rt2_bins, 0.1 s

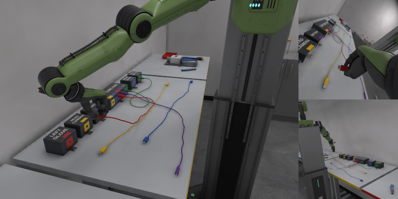R 402 -459 161, -19 14 -97, -97 9 21, 9, tips 14 34 124, 24 58 126, 5 58 125, -10 43 56. Base. Camera 917 -23 517, -83 -39 -41, -42 91 -1

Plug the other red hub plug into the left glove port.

0 128 128 128 128 128 128 255 128 128 128 128 128 128 128 128 128 128 128 128 146 128 123
